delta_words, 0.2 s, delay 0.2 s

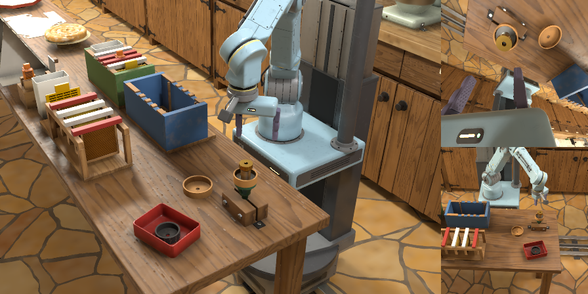R 51 619 1050, 1 100 0, -98 0 22, 72. Base. Camera 1657, 0 53 85, 100 0 0

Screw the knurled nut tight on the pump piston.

done
